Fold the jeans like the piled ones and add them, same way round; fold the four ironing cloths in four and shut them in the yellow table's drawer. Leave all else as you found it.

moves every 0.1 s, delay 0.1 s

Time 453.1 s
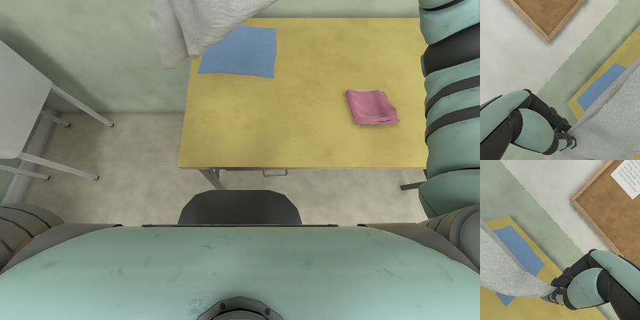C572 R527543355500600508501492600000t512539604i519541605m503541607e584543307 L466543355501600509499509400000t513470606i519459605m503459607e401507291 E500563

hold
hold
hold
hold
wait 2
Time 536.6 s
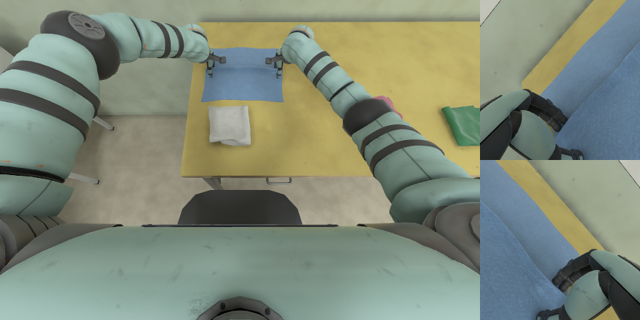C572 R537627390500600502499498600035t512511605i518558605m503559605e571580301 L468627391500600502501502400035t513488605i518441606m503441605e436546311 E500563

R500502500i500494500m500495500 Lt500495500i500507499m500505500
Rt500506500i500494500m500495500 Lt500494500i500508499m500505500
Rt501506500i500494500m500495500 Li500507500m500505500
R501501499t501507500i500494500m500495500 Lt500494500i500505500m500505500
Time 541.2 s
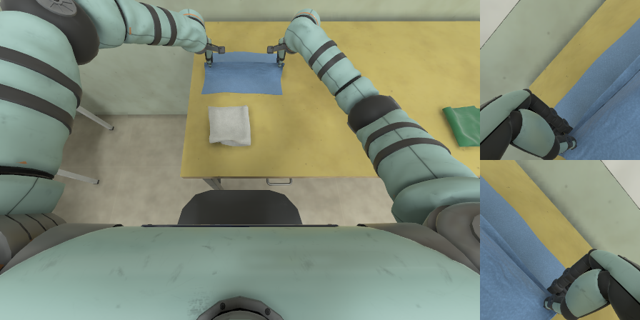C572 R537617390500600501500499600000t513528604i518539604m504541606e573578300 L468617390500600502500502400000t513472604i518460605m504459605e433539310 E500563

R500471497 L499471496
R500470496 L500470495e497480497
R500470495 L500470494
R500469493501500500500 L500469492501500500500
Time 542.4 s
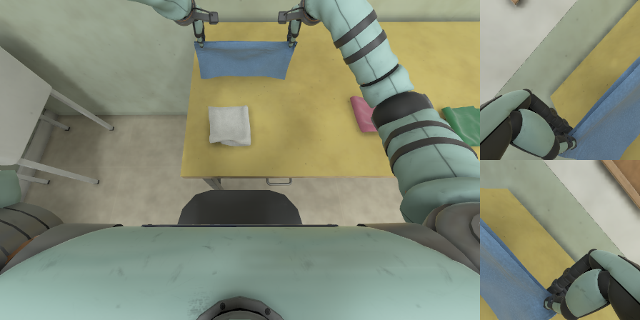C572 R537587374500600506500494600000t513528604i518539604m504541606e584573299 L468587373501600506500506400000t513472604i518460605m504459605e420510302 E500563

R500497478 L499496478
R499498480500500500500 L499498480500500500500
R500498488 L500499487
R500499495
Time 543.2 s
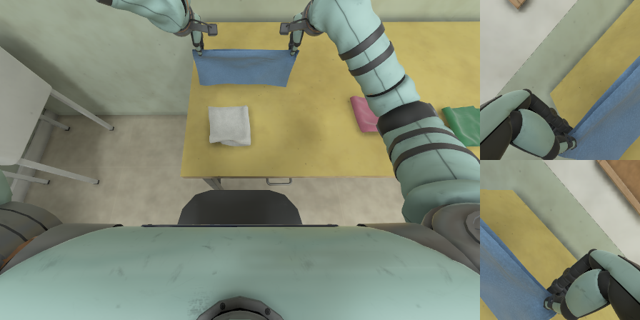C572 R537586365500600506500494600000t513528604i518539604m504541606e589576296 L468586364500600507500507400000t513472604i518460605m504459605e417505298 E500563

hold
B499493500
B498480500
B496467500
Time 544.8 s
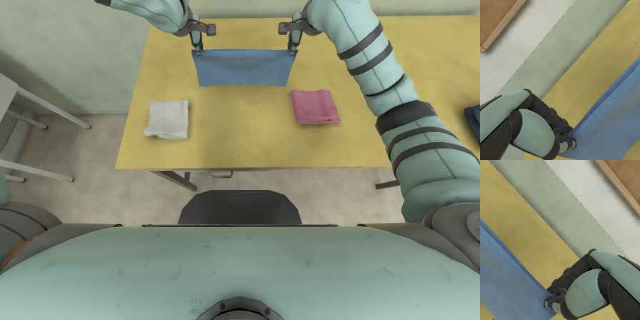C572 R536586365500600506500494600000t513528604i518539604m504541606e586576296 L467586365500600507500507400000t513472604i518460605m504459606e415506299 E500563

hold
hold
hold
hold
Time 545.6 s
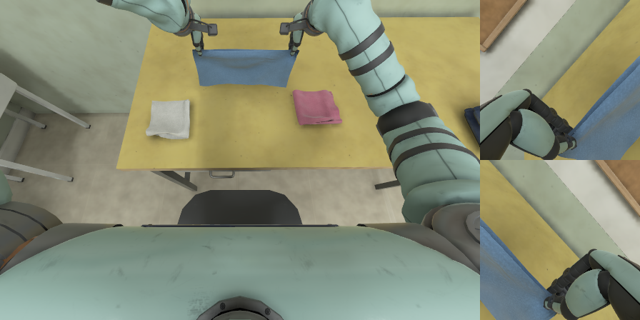C572 R537586365500600506500494600000t513528604i518539604m504541606e589576296 L468586364500600507500507400000t513472604i518460605m504459606e417505299 E500563

hold
R500499497 L500499497
R499501492 L499501492
R498504487501500500500 L498504487501500500500
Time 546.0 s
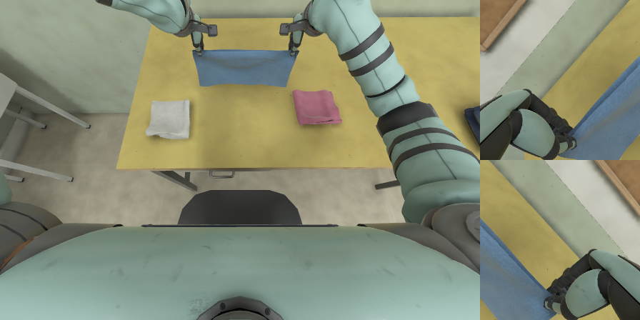C572 R537586364500600506500494600000t513528604i518539604m504541606e589576296 L468586364500600507500507400000t513472604i518460605m504459606e417505298 E500563

R498507483502499500500 L498507483
R498509482502499500500 L498509482501499500500
R498512482502500500500 L499511482502499500500
R499514483502500500500 L499514482503500500500
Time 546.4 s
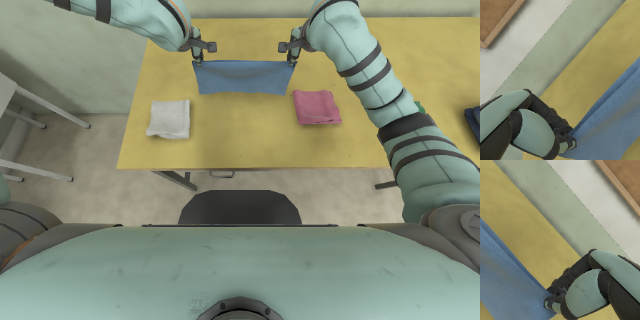C572 R536590357500600509500491600000t513528604i518539604m504541606e591580292 L468590357500600509500509400000t513472604i518460605m504459606e414506298 E500563

R499516484503500500500 L499517484503500500500
R500518485504500500500 L499519485504500500500
R500520485505500500500 L500521485505500500500
R500520484505500500500 L500520484505500500500e504517508
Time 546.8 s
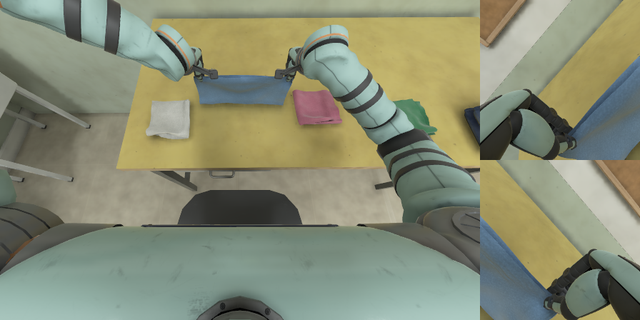C572 R536598351500599515500485599000t513528604i518539604m504541607e594586286 L468599350500599515500515401000t513472604i518460605m504459605e413511300 E500563

R500519482507500500500e504508489 L500519481507500500500e502519508
R500518480509500500500e509514477 L500518479509500500500e497527507
R501517478509500500500 L500517478509500500500e492535506
R500515477510500500500 L500515477510500500500e492539505
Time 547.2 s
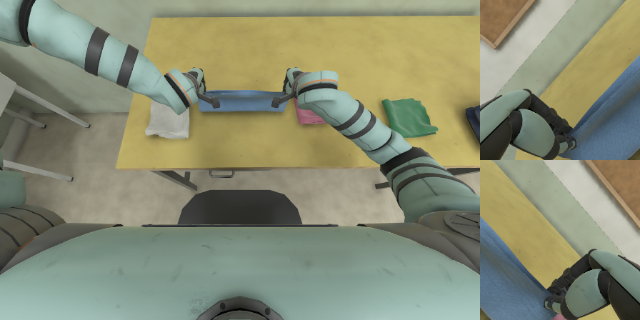C572 R536607343500597526500474597000t513528604i518539604m504541607e598593276 L468607343500597526500526403000t513472604i518460605m504459605e412520303 E500563

R500516477510500500500 L499516477510500500500e492544503
R500516478509500500500 L500516478510500500500e492545501
R500515479510500499500 L500516479510500500500e493546498
R500515479510500499500 L500516479510500500500e492548494
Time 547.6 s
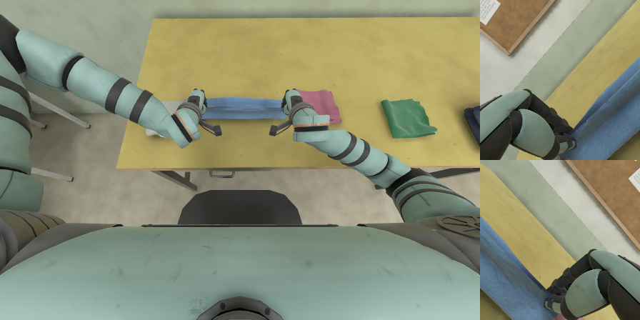C572 R536615334500592540500460592000t513528604i518539604m504542607e602598265 L468615334500592540501540408000t513472604i518460605m504459605e408538304 E500563

R500514480509500500500 L500514480510500500500e493547491
R500513480508500500500 L500513480509500500500e492544488
R500511480507500500500 L499511480507500500500e491541485
R499508481506500500500 L499509481506500500500i496523486e492535484
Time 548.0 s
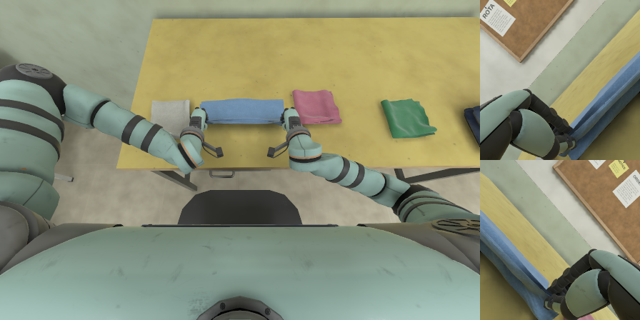C572 R536621326500585552500448585000t512528604i518539604m504542607e605600255 L468621326500585552501552415000t513472604i518461605m504459605e405559301 E500563

R500507482504500500500 L500507482505501500500e493531483
R500505484503500500500 L500505484503500500500e494525484
R500502491 L500502490502500500500e497514491
hold
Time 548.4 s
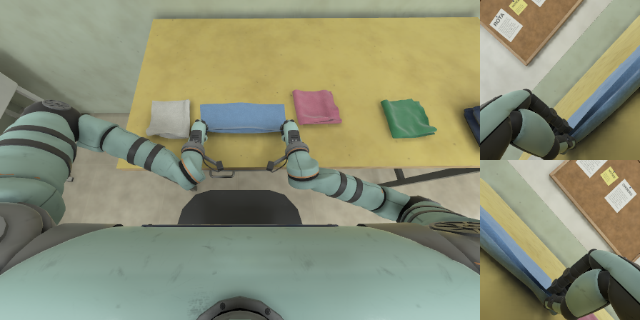C572 R536624319500582557500443582000t512528604i518539604m504541607e606602248 L468624319499582557501557418000t513472604i518460605m504459605e402574293 E500563

hold
hold
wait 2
Rt504532484i497482489m501488492 Lt504468485i497520489m500510494
R500498499t502516494i499497497m500501497 Lt502484494i499504497m500498498e497503497
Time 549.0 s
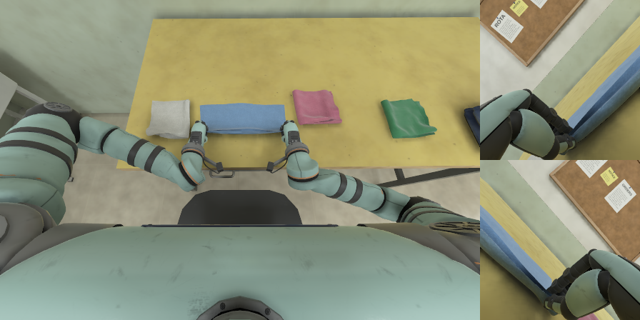C572 R536624319500582557500443582000t512528604i518539604m504541607e606602248 L468624319500582557500557418000t513472604i518460605m504459605e401574292 E500563

R500497499t500497499i500515501m500512499 L500498500t500503499i500486501m499486500
Rt500489500i500519501m500521501 L499497500t500511500i500480501m499482500e497503496
R500498500t500486501i500520500m500518499 Lt500514501i500480500m499482500e496504495
R500498500t500489501i500513500m500510499 L500498499t500511501i500487500m500490500
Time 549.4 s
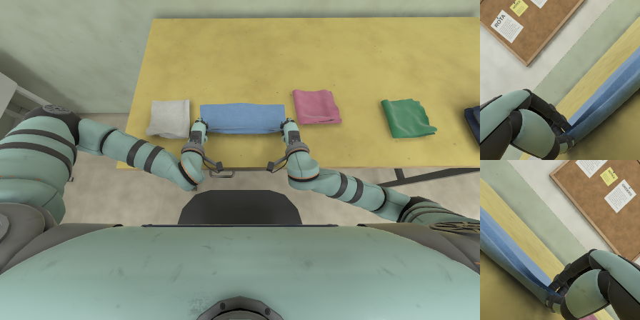C572 R536624319500582557500443582010t512528603i518549605m503551606e606602248 L468624319500582557500557418010t513472604i518451605m504449605e400576291 E500563

R500497499t500496501i500505500 L500497499t500504500i500495499e498503496
R500497499m500499500 Li500499500e497504495
L500498499i500501500
R499497499i500499500 L500497499e498504495
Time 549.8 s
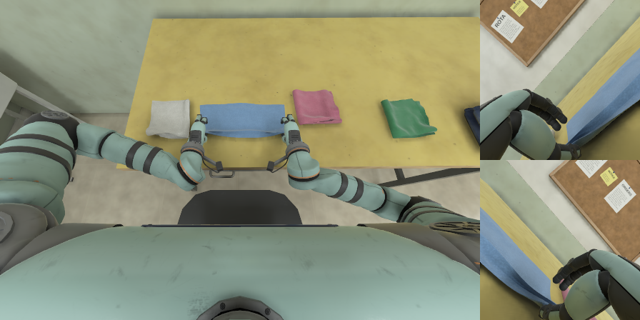C572 R536623319500582557500443582031t512517605i518561605m503561605e606602248 L468623319500582557500557418031t513482604i518439605m504439605e399577289 E500563

R500497494 L500497495e496507492
R500497489 L500498488e497510490
R500497486 L500497485e496513487
R500496484 L500495485e495514485
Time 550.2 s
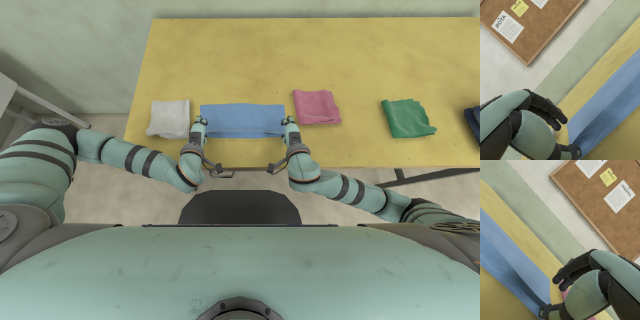C572 R536623317500582557500443582030t512518605i518561605m503560605e607602246 L468623316500582557500557418031t513482604i518439605m504439605e397581286 E500563

R500491486 L500491487
R500487490 L500487489
R500483494 L500483493
R500481496 L500482496
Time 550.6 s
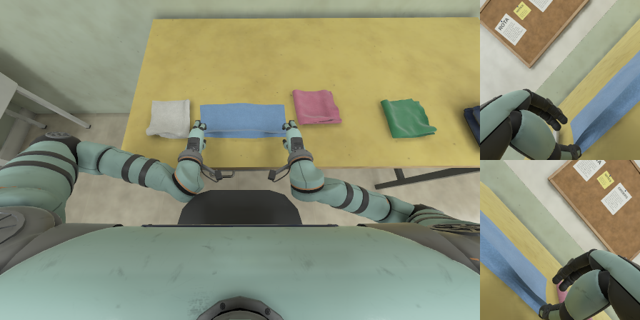C572 R536620312500582557500443582030t512518605i518561605m503560605e607602243 L468619311500582557500557418031t513482604i518439605m504439605e396585281 E500563

R500487498 L500487498
hold
R499498499501500500500
hold
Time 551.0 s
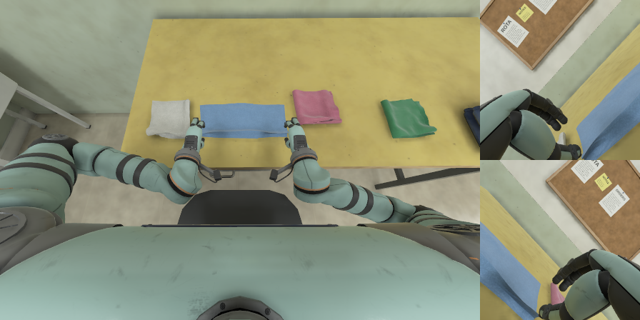C572 R536615311500582557500443582030t512518605i518561605m503560605e607603243 L468615310500582557500557418031t513482604i518439605m504439605e395585280 E500563

R500499499
hold
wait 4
R500498501498496500500t500495499i500505500m500505500 L501497502498504500500t500506500i500494500m500494500
R498497502495492500500t500490499i500510500m500511500e498504484 L501496505496507500500t500512500i500488500m500488500e494473516
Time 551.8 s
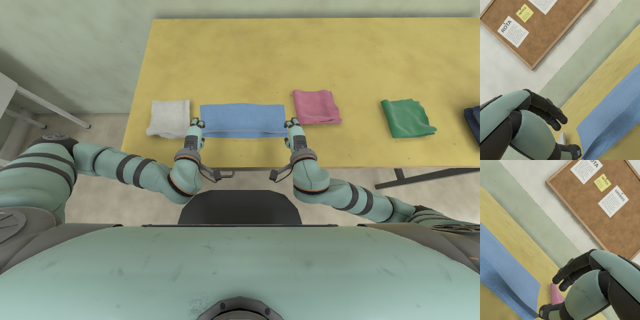C572 R536615311500582558500442582030t512518605i518561605m503560605e607603242 L468615310500582557500557418031t513482604i518439605m504439605e395585280 E500563

R496496502494490500500t500485500i500515500m500516500e467529444 L500496507495509501500t500516500i500483500m500484500
R498495502495490499500t500484500i500516500m500516500e439539426 L500495506495510501500t500515500i500485500m500485500
R502494503496490498500e421532436 L501495506494511501500
R502495503496490498500e407523456 L502495508494511501500
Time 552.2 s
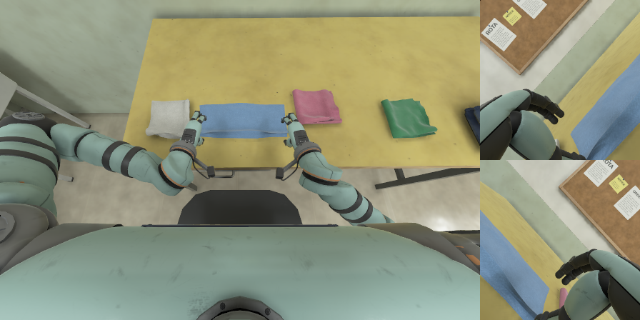C572 R535614312493587550487450586058t512505605i518575606m503575605e594612224 L468613313506586551489552415060t513497605i518424606m504424605e392572286 E500563

R499496503496489498500e427514484 L503496509494512502500
R496496504495487498500e484506513 L504497510494513502500
R496496505495487498500e525501530 L505496511494513502500
R497497504495487497500 L507496510494513502500
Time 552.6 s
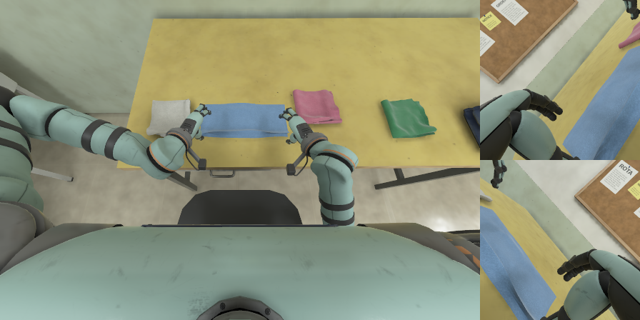C572 R534612314487590541471457585069t512498604i518580605m503580605e570619216 L470613317513590542472544415070t513502604i518420605m504419605e390556291 E500563

R496497503494486497500 L507496509494514502500
R494496504494485497500 L506496509494514503500
R492497504495485498500 L507497510494514503500
R492498504495485498500 L507497511495515502500
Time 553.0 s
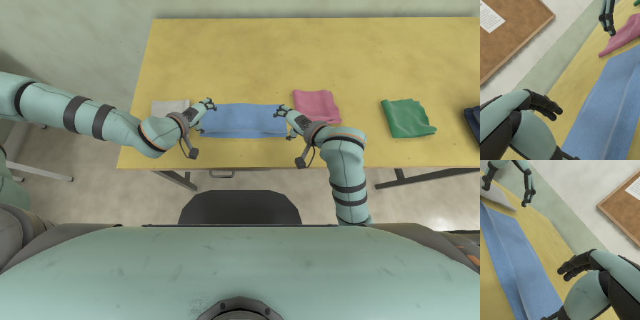C572 R532612315483594530451466580070t512498604i518580605m503580605e581618230 L473612321516594531452535419070t513502604i518420605m504419605e389543292 E500563

R493498504495485497500 L508497512495516502500
R492498504496485497500 L509498512495516503500e513479508
R491498504497484497500 L510498511496515503500e516480510
R490498504497484497500 L510498511497515503500
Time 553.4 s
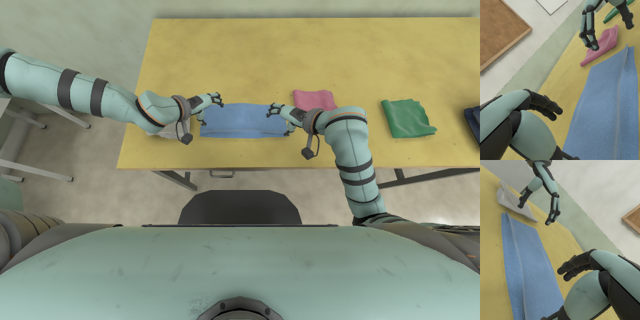C572 R528611317482596519432474569070t512498604i518580605m503580605e588614243 L476612327518596519433526431070t513502604i518420605m504419605e392533294 E500563

R490498503497485497500 L510499512497516504500
R489499503497485496500 L510499512497516504500
R488499503498484496500e499491527 L511499511498515504500
R487499502498485496500 L512499511498515504500
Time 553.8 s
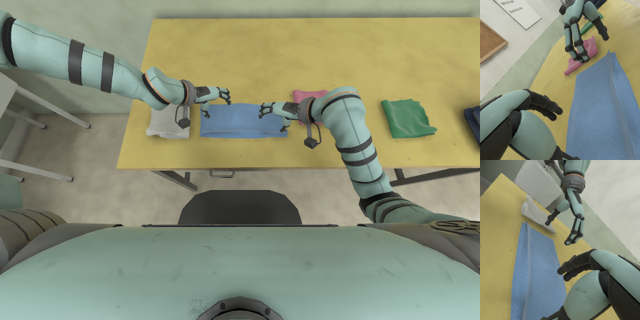C572 R523612319484598510416481552070t512498604i518580605m503580605e592609256 L481612332516598510417519448070t513502604i518420605m504419605e400526298 E500563

R486500502498485496500 L512499511498515504500
R486500502499485496500 L512500511499515504500
R486500502499486496500 L513500510499514505500
R485500502499486496500 L514501510499513505500
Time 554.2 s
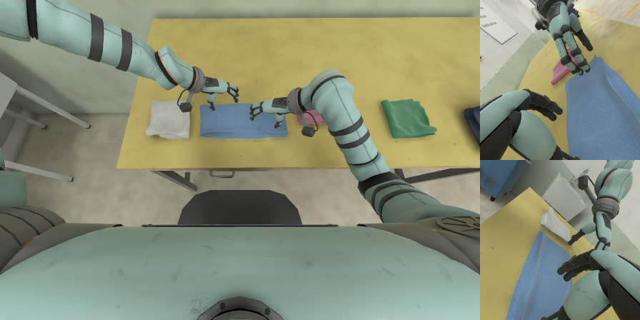C572 R517612320489599505406488531070t512498604i518580605m503580605e590605267 L486612337512599505406513469070t513502604i518420605m504419605e413521303 E500563

R484501503499486496500 L515502510499513504500
R483502503499487496500e483494521 L515502509499513504500
R479503503499488496500 L518504509499513504500
R476506504499489497500 L520507508500511503500
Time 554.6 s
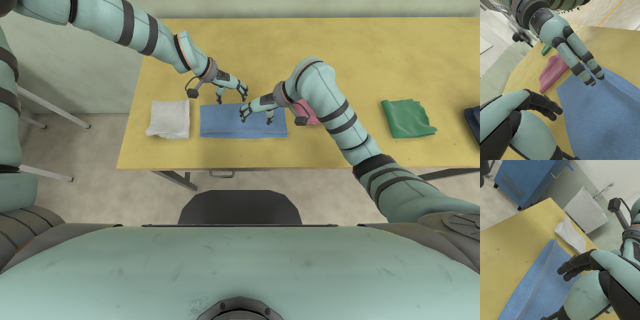C572 R511613321495600501401495510070t512498604i518580605m503580605e585601277 L492614342505600501401505489070t513502604i518420605m504419605e426520307 E500563

R480513505500494498500 L519513504500506502500
R484520503 L515518500
R491522496 L509520498
R496519490 L503519498
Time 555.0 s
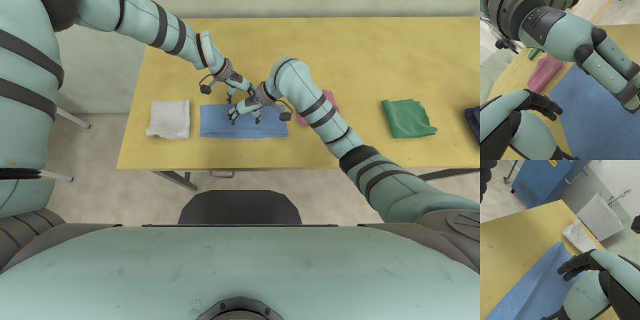C572 R502620323498600500400498500070t512498604i518580605m503580605e577601280 L500620344502600499400502499070t513502604i518420605m504419605e437527310 E500563

R499510492e496508490 L500510499
L500502499
R500499499500499500500
hold
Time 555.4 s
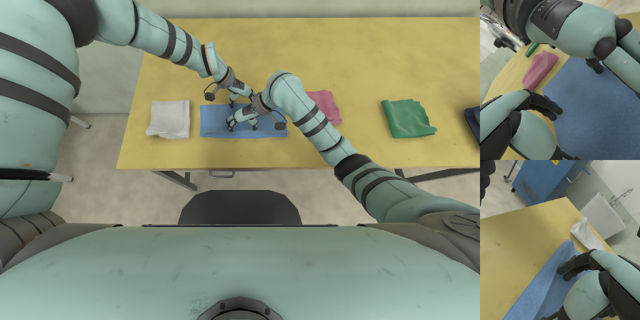C572 R501625321498600500400498500070t512498604i518580605m503580605e575605276 L501625344502600500400502499070t513502604i518420605m504419605e438532311 E500563

hold
L500499499
R500501499 L500501499
R500503499 L500503499
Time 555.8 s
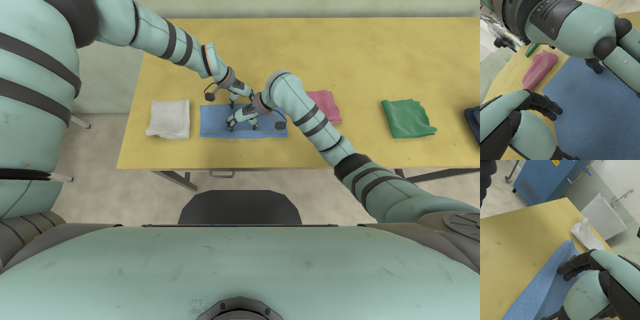C572 R501625321498600500400498499070t512498604i518580605m503580605e575604277 L501626344502600500400502499070t513502604i518420605m504419605e438532311 E500563

R500503499 L500503499
R500503499 L499502499
L499500499
hold
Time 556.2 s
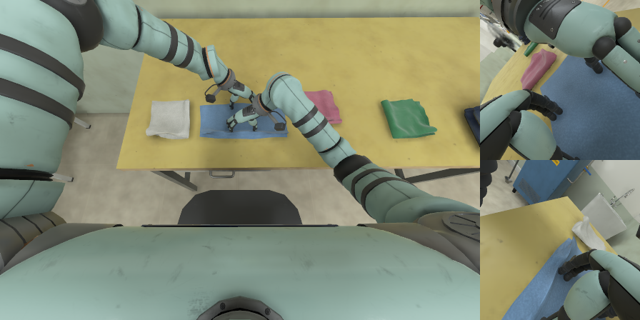C572 R501627321498600500400498499070t512498604i517581605m503580605e575605276 L501627345502600500400502499070t513502604i518420605m504419605e438534311 E500563

Rt501500500
L500500499
R500500499
L499500499
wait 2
Rt501503500i500497500m500497500 Lt500496500i500503500m500503500
R499501499t501506500i500495500m500495500 Lt500494500i500505500m500505500
L500501499
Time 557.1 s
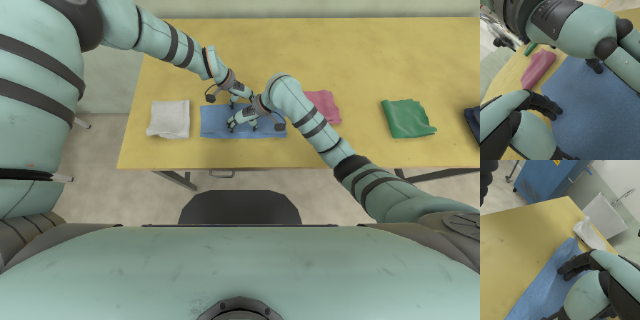C572 R501627321498600500400498499069t512498604i518580605m503580605e575605276 L501627345502600500400502499069t513502604i518420605m504419605e439534311 E500563

Rt501507500i500495500m500495500 Lt500493500i500505500m500505500
Rt500507500i500495500m500495500 Lt500493500i500505500m500505500
Rt500507500i500495500m500495500 Lt500493500i500505500m500505500
R500501500t500507500i500495500m500495500 Lt500493500i500505500m500505500
